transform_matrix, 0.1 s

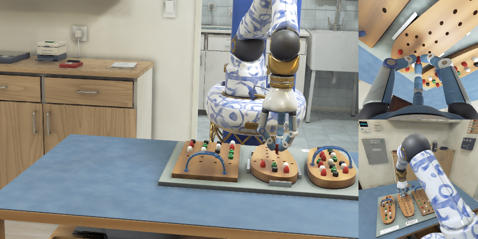R 578 94 884, 0 0 -100, -34 94 0, 9, tips 0 -13 146, 11 7 146, -10 6 146. Base. Camera 1938 19 1269, -96 -13 -24, -14 99 3
matrix: -0.941 -0.338 0.004 0.578 -0.338 0.941 -0.001 0.094 -0.003 -0.002 -1.000 0.884; gripper: 0.009; thumb: 0.000 -0.013 0.146; index: 0.011 0.007 0.146; middle: -0.010 0.006 0.146
base: 0.000 0.000 0.000

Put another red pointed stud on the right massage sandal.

matrix: -0.929 -0.370 0.004 0.585 -0.370 0.929 -0.001 0.116 -0.003 -0.002 -1.000 0.877; gripper: 0.000; thumb: 0.000 -0.008 0.143; index: 0.004 0.002 0.142; middle: -0.004 0.002 0.142
